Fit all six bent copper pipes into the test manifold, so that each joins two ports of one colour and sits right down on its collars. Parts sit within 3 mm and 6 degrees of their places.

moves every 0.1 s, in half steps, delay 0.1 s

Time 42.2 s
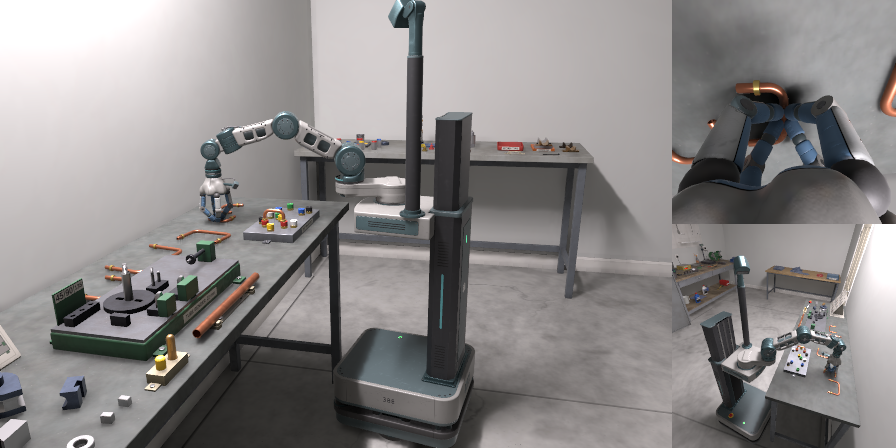C517 R385648757500600500406500466008t500486655i514500655m500513655r487500655e455563761

hold
Ri484500490m500484490r516500490
hold
Ri483500490r515500491
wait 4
R500488500
R500466502500502500500
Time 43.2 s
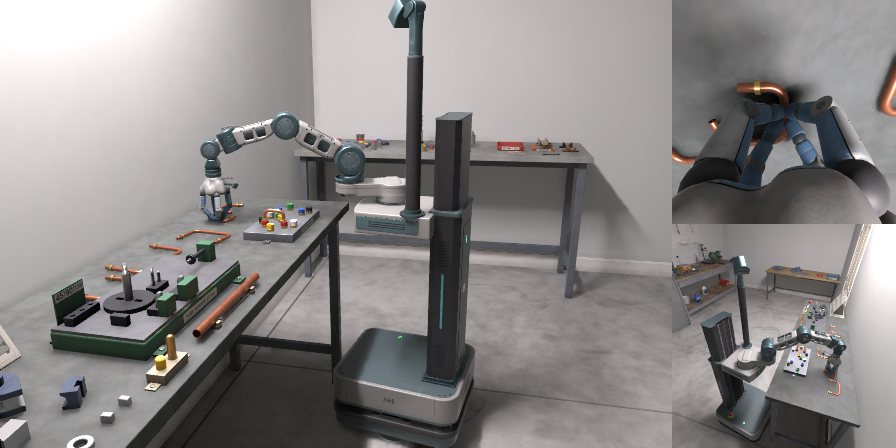C517 R385648757500600500406500466007t500488657i514500656m500514656r487500656e455563761

R499436506498504504500
R500416516499506510500
R500408536496514521500
R498408557493520531500
R500424574490526539500
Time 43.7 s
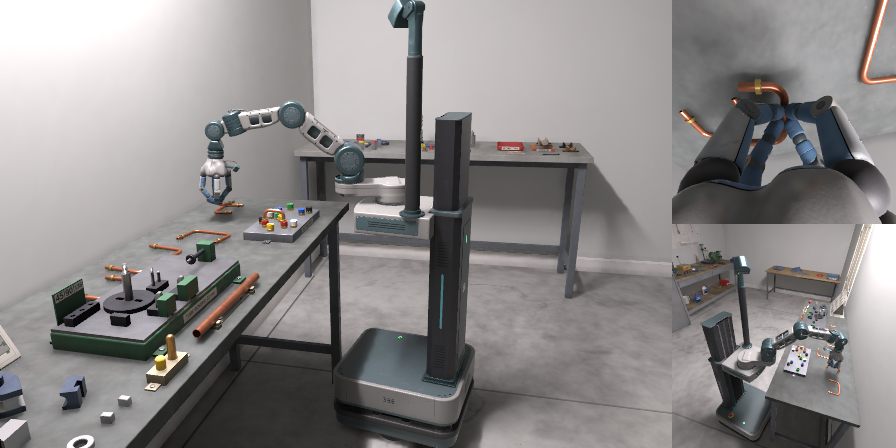C517 R385629762489599499404489473007t500488658i515500656m500514656r487500656e461554763

R499446579489530545500
R497464579485530546500
R497476579483528546500
R497488581481526544500e552474536
R497494579479524545500e538486536
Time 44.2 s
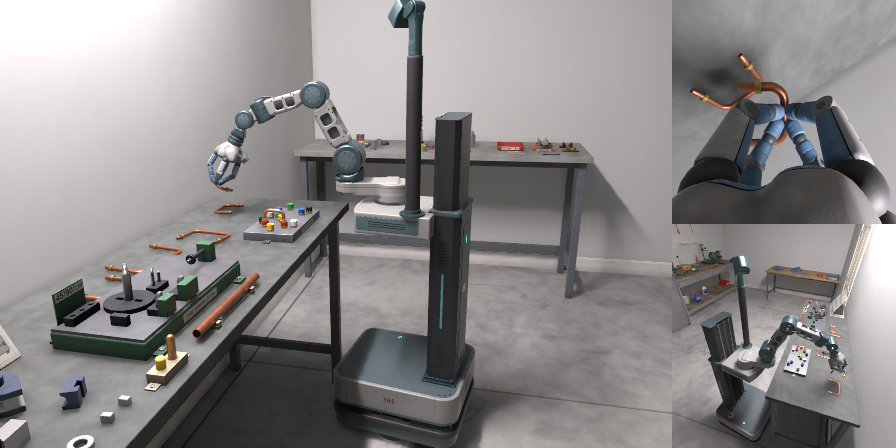C517 R383617784449586495414449503007t500488658i515500656m500514656r487500656e482538775

R494500575475522545500
R494504577475522543500
R495510579473520543500
R492514577471518545500
R491520581467516546500
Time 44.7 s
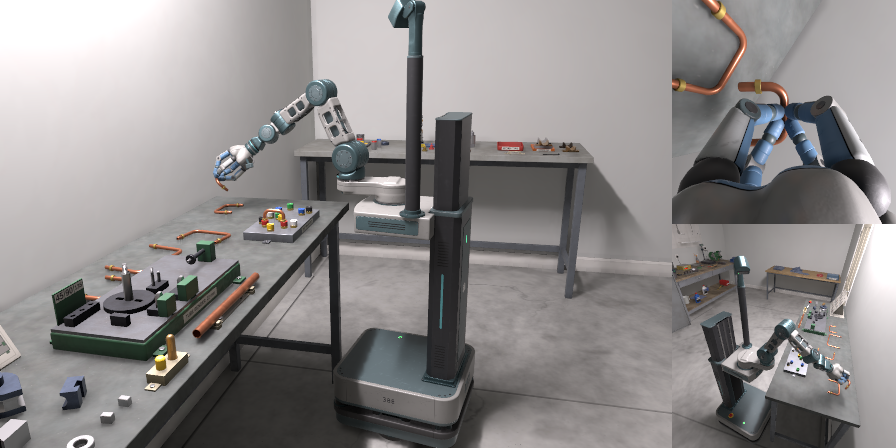C517 R380617804418556492445424533007t500488658i515500656m500514656r487500656e487537788

R489526582467512546500
R489532580467510544500
R488538576466508542500
R490548570470504540500
R492558559476502535500
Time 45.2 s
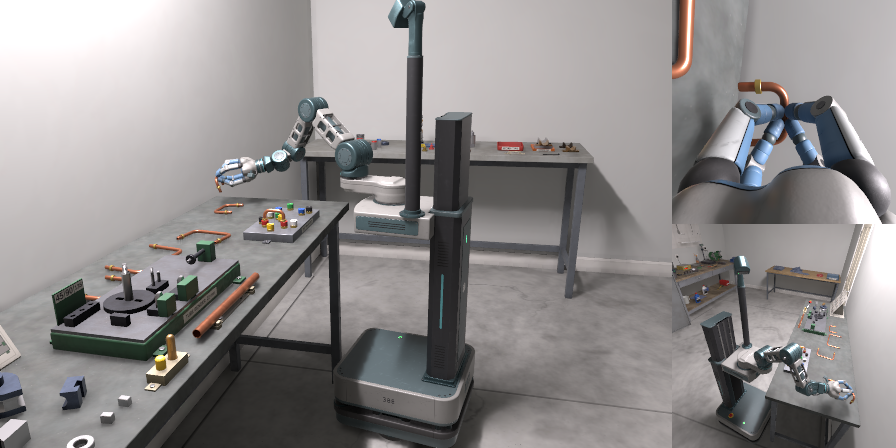C517 R377623825402517491481424562007t500488658i515500656m500514656r487500656e477555818

R496564539483500524500
R498564520490500515500
R499552506495500509500
R498538500
R500520498
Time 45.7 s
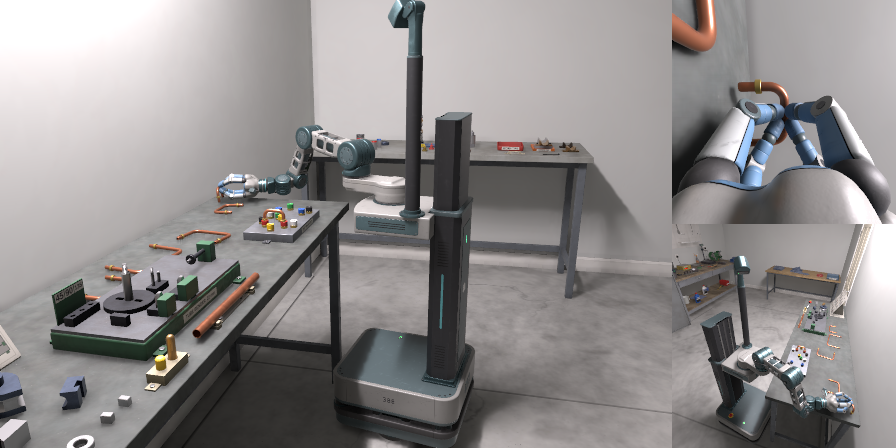C517 R376637833400500491494429571007t500488658i515500656m500514656r487500656e473585833

R500508498
hold
hold
R504502500t500508496i491500495m500492495r508500496
R510502501t500499500i500500499m500499500r499500500
R512502501t500498500i502500500m500502500r498500500
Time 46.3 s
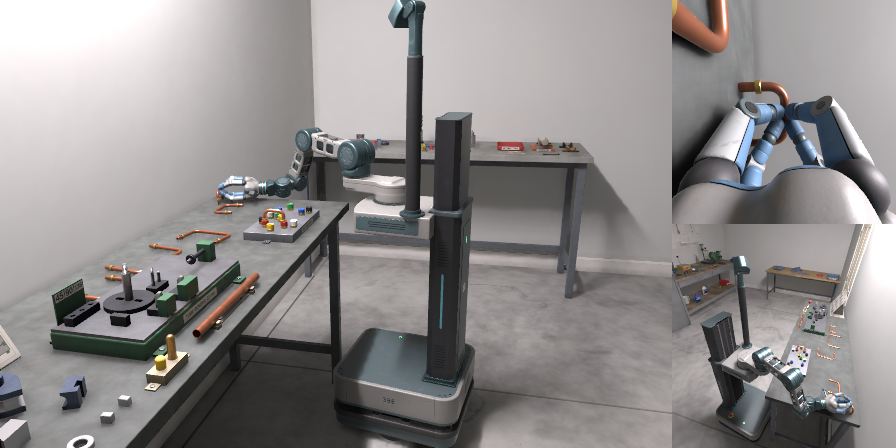C517 R376639832400499490494429570008t500488658i515500656m500514656r487500656e472588833

R512500501t500496500i504500500m500504500r495500500
R510500501t500487500i511500501m500511500r488500501
R510498503500500498500t500482500i516500501m500517501r483500501
R508496503501500488500i513500501m500513501r486500501
R506492501502500478500m500508501
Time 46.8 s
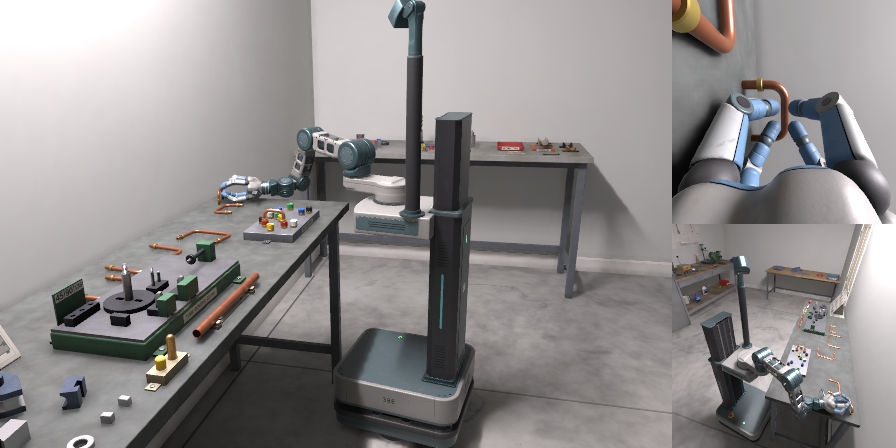C517 R379639833400500490493429570030t500475658i524500657m500524656r477500656e474587835

R504486498504500465500r496500501
R500484496505500457500
R496482496505500451500i501500500
R492484499504500447500
R490484501504502447500
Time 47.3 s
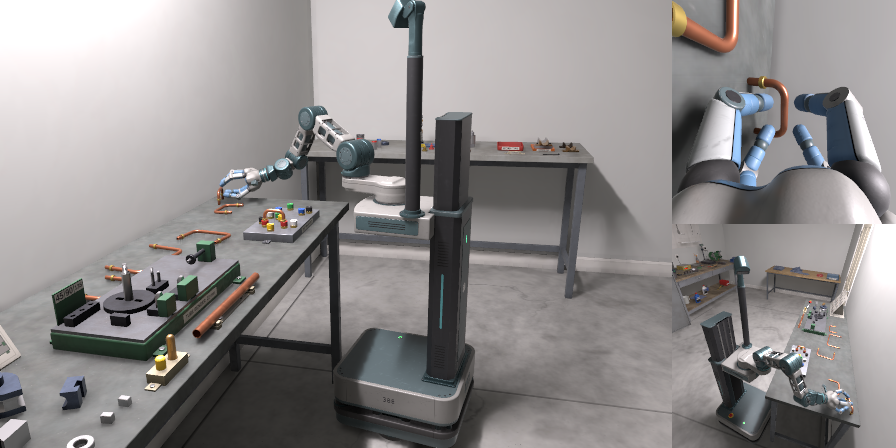C517 R380637832406532491471433568045t500468658i532500657m500532657r468500657e477562825

R488486501504502449500
R486490502505502451500
R486494500505502455500
R488496499505500457500
R488498497504500459500
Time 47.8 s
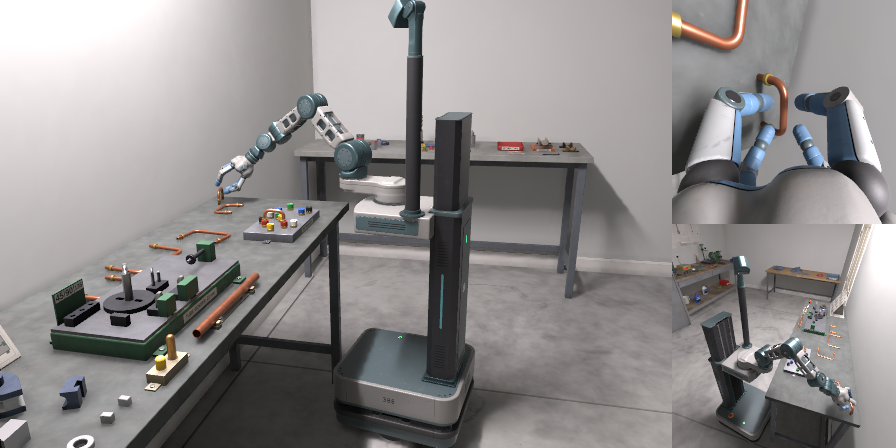C517 R377635833429570494444450566045t500468658i532500657m500532657r467500658e476551810

R488502497504500461500
R488506497504500463500
R488510497503500472500
R490514499502500482500
R496510500501500492500
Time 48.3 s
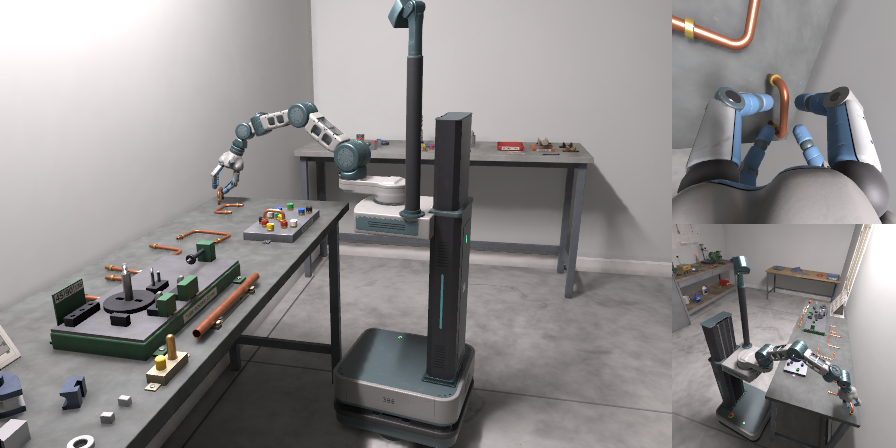C517 R375636832456590496431469565045t500468658i532500657m500532657r467500658e467560807

hold
hold
Rt500505500i496500500m500495500r505500500
hold
Rt500505500i496500500m500495500r505500500
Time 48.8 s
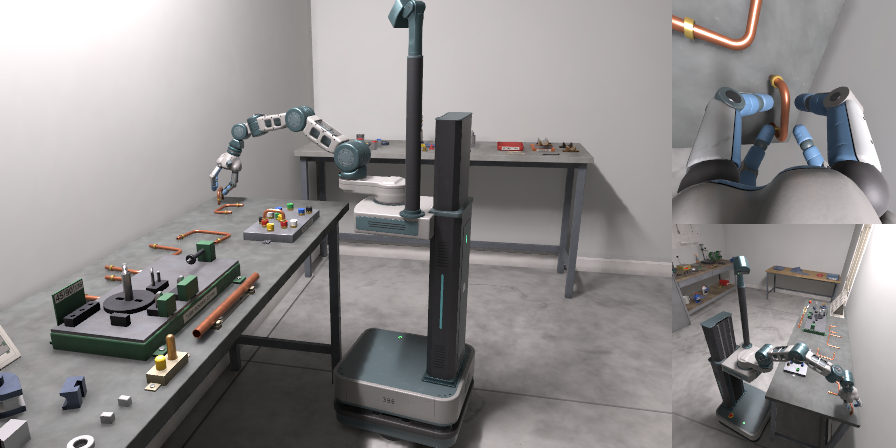C517 R374637832459591496429471565044t500469658i532500657m500531657r468500658e465563807

Rt500505500i496500500m500495500r505500500
Rt500505500i496500500m500495500r505500500
Rt500505500i496500500m500495500r505500500
Rt500505500i496500500m500495500r505500500
Rt500505500i496500500m500495500r505500500
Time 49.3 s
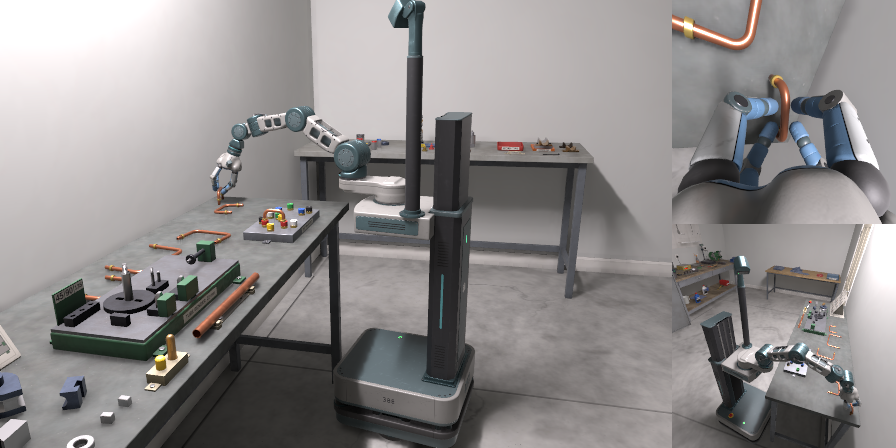C517 R374637832459591496429471565027t500477658i526500657m500523657r476500658e465563807

Rt500505500i496500500m500495500r505500500
Rt500506500i496500500m500498500r505500500
Rt500502499i497500499m500496498r504500498
Rt500506497i490500496m500489495r510500495
Rt500510494i484500492m500482491r516500491
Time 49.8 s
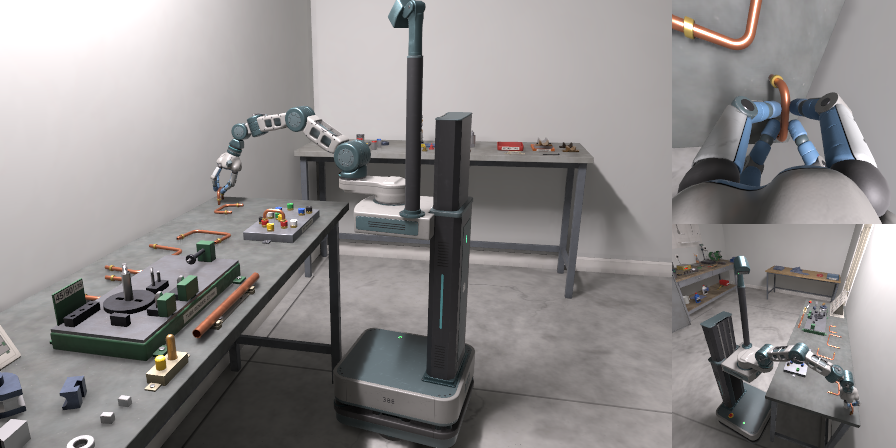C517 R374637832459591496430471565019t500483658i522500658m500520658r481500658e465563807

Rt500511494i482500491m500481490r518500491
R500494500i484500491r517500491
R502476498
R505456493500504500500
R516442482500512500500i485500492
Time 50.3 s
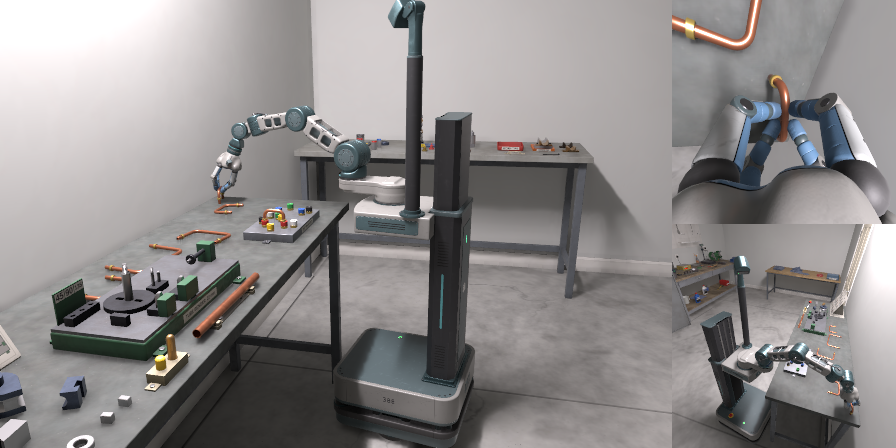C517 R374636832459591496429471565015t500484657i520500656m500518657r482500657e465562807

R532440466500522500500
R549446450500532500500
R559456437500540498500
R571468428500548498500
R578476421500554498500
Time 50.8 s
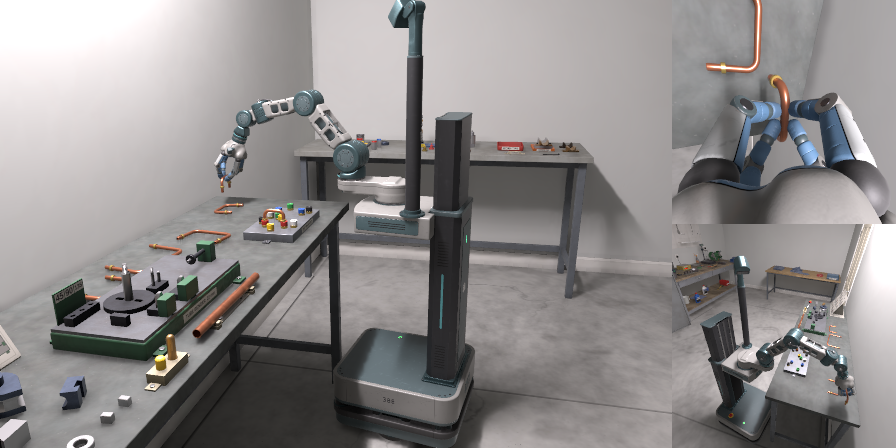C517 R384621822459591505446471579015t500484657i520500656m500518657r482500657e476545793

R583480416502556498500
R581484415502556498500
R581488415500558498500
R581490417500558498500
R581494417500558498500
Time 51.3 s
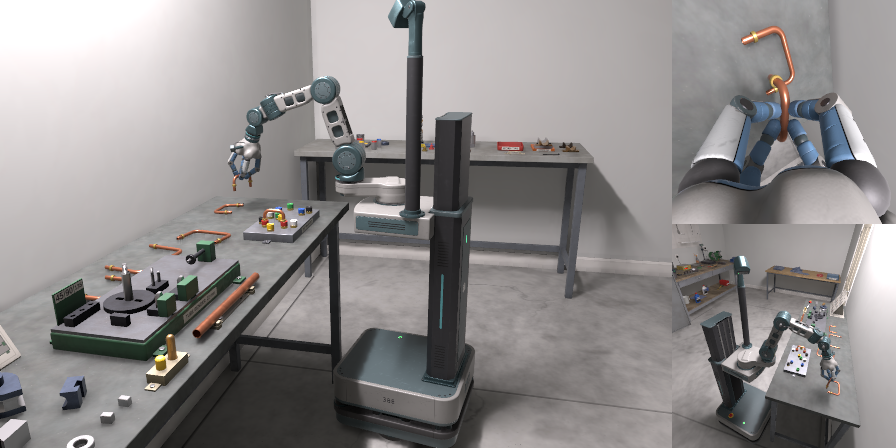C517 R406616801467591524492471596015t500484657i520500656m500518657r482500657e493533769

R581496415500558498500
R579498417500558498500
R579498417500558498500
R579500417500558498500
R579504417502556498500
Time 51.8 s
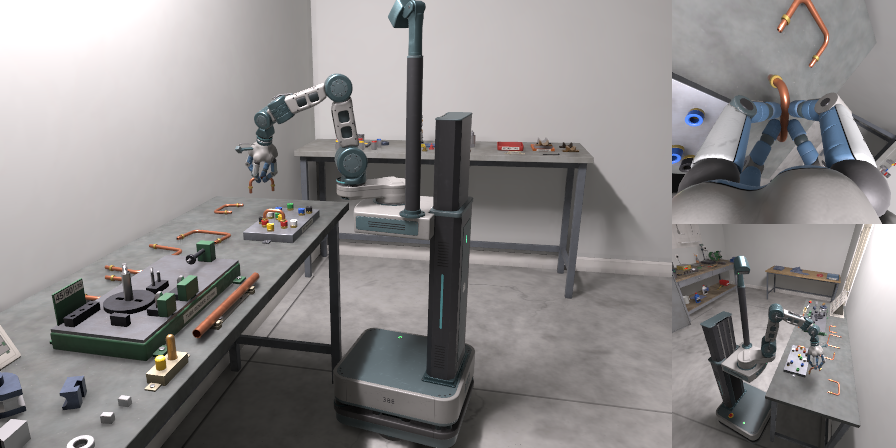C517 R428615779483591537541472587015t500484657i520500656m500518657r482500657e504531752

R576506421502554496500
R570508426500552498500
R561510435500546498500
R554512446500540498500
R538518460500528498500
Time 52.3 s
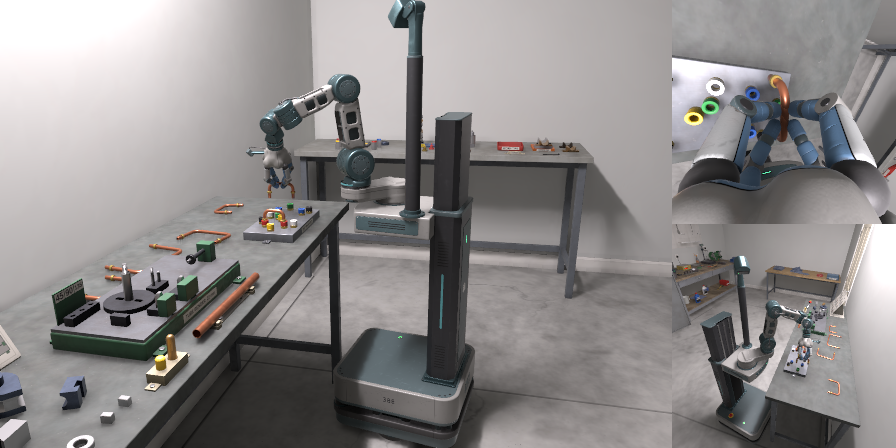C517 R448617759503591541576472558015t500484657i520500656m500518657r482500657e508531740

R525522473500518498500
R513516487498510498500
R506506495i485501493m500482490r516501492
hold
R500500500500500500500i485501493r516501492
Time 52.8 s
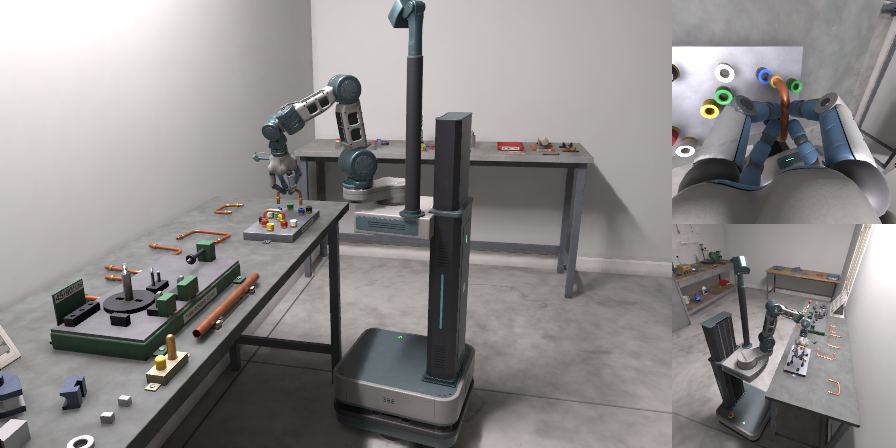C517 R454621752510591539585471545015t500484657i520500656m500518657r482500657e508531737

Ri485501493r516501492
R500500500i485501492r516501491
Ri485501492r516501491
R500504496i485501492r516501491
R497508492500498500500i485501493r516501492
R499510494i485501493r516501492
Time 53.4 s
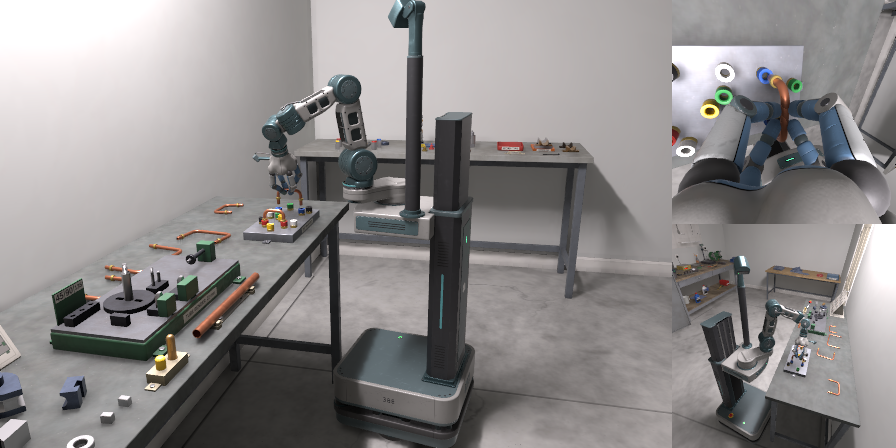C517 R454621752510591539585471545015t500484657i520500656m500518657r482500657e508531736

R500510498i485501493r516501492
R500510500i485501493r516501492
R500510500i485501493r516501492
R500508500i485502492r516502491
R500508500i485502492r516502492
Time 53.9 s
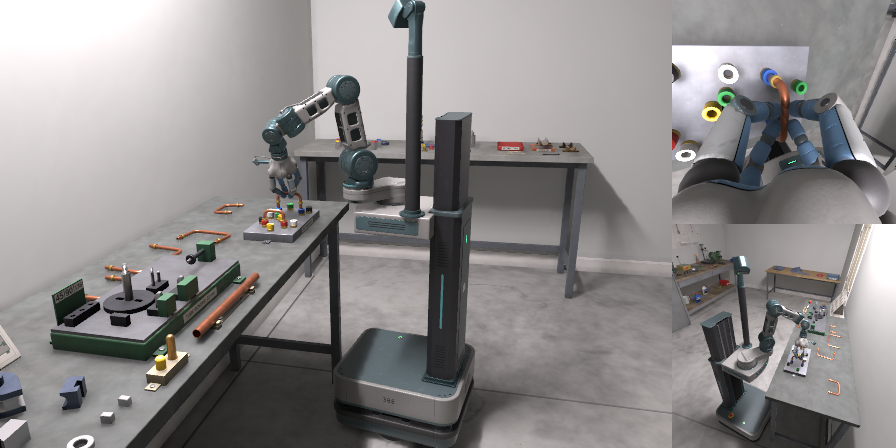C517 R454624751510591539584471546015t500484657i520500657m500518657r482500657e507531736

Ri485502492r516502492
Ri485502492r515502492
Ri485502493r515502492
Ri485502493r515502492
R502504500i485502492r515502492
R502512500i485502492r515502492
